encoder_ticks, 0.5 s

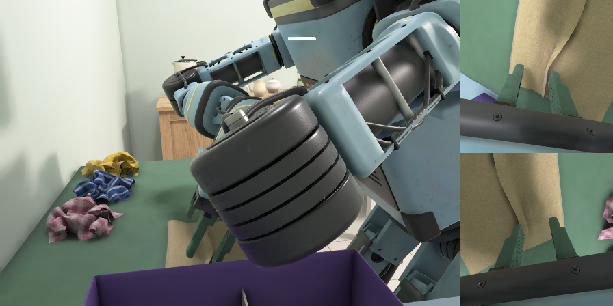R joints 95 10 -102 123 40 -102 22, 356 6 823, 46 -2 -89, 89 2 46, 35. L joints 96 41 -107 142 31 -92 16, 358 152 824, 47 1 -88, -88 -1 -47, 35. Torso joints 417. Base. Camera 371 716 1153, -10 -95 -28, -99 11 -4
3125,2158,892,3449,2502,891,2303,35,3145,2520,835,3666,2400,998,2233,35,417,0,0,2048

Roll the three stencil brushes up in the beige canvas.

3137,2171,950,3441,2591,899,2264,35,3180,2533,888,3657,2533,1022,2193,35,417,0,0,2048
